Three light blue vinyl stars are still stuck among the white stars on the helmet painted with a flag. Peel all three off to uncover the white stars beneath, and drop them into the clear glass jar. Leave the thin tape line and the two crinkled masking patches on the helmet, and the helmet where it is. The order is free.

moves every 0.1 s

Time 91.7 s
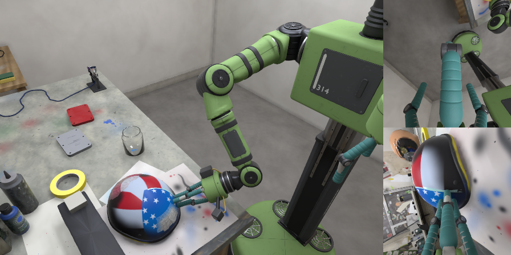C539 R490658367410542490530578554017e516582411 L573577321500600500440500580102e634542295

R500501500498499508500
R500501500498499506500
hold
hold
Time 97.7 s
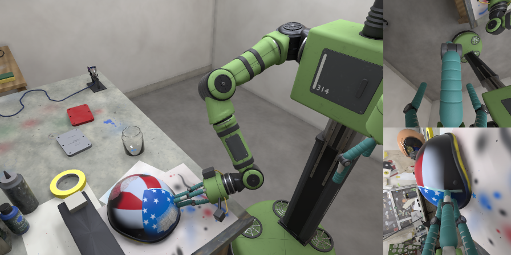C539 R490658367407535488524581553017e517584410 L573577321500600500440500580102e634542295

hold
hold
hold
hold
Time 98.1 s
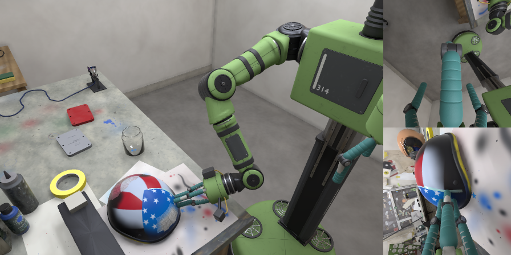C539 R490658367407535488524581553017e517584410 L573577321500600500440500580102e634542295

R500500500502499497500
R502500500503497494500
R505499501506495490500
R509499502507493487500
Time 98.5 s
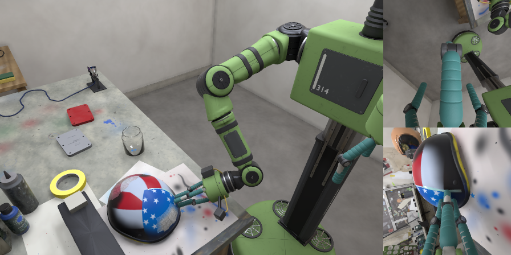C539 R491659367410542487528578557017e516582411 L573577321500600500440500580102e634542295

R512498503509491483500
R513498505510489481516
R512498507511489479500
R512499510512488478500e483473529
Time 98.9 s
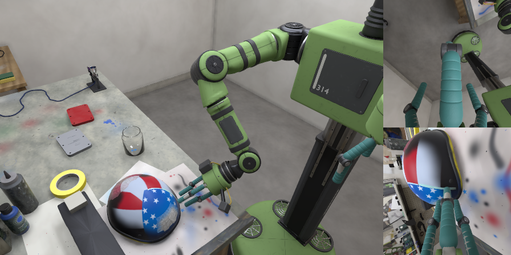C539 R495658369422560483535565567033e512574416 L573577321500600500440500580102e634542295

R510500512512488478500e482483538
R508501513512488478500e482490544
R505502513511488478500e484494545
R503504514511488478500e487496543
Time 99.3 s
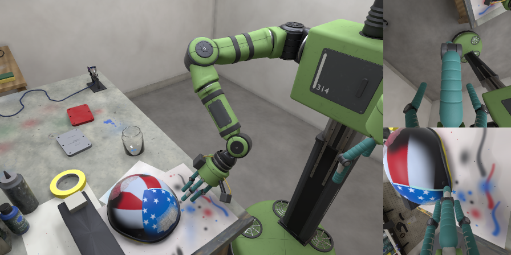C539 R497658372437576483539549578033e506569428 L573577321500600500440500580102e634542295

R501506513512488478500e490498538
R499507512512488478500e493503533
R497509511512488478500e495501526
R496510510511488478500e497502518
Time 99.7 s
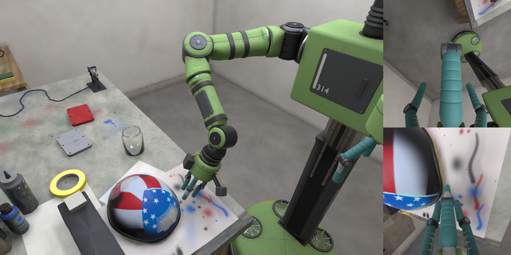C539 R497661377461591488537527589033e504569438 L573577321500600500440500580102e634542295

R495511508511488478500e499500507
R495511505511488478500
R495511503511489479500
R496511501510489480500
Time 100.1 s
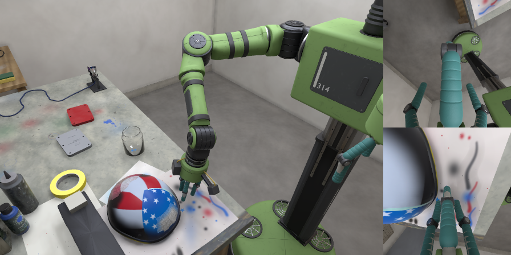C539 R495664379481598495531511594033e503569440 L573577321500600500440500580102e634541295

R496509500508491483500
R497507499507492486500
R499504500504495491500
R500502500502497495500
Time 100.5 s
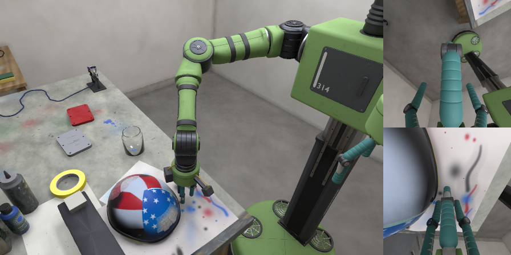C539 R494666379498600502523498597033e504573436 L573577321500600500440500580102e634541295

hold
hold
hold
hold
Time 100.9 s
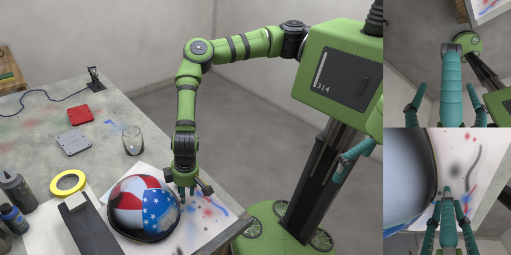C539 R494666379499600502522498597033e504573436 L573577321500600500440500580102e634541295

hold
hold
hold
hold
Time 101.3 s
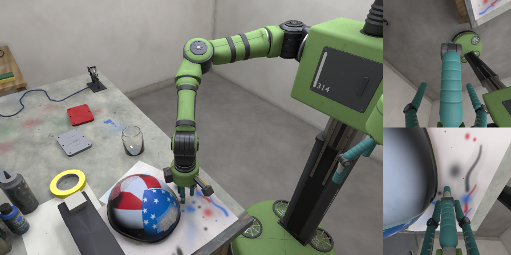C539 R494666379499600502522498597033e504573436 L573577321500600500440500580102e634541295

hold
hold
hold
hold
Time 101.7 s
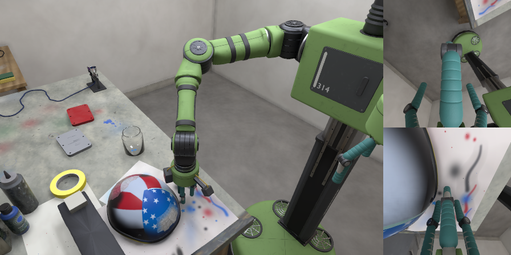C539 R494666379499600502522498597033e504573436 L573577321500600500440500580102e634541295

hold
hold
hold
hold
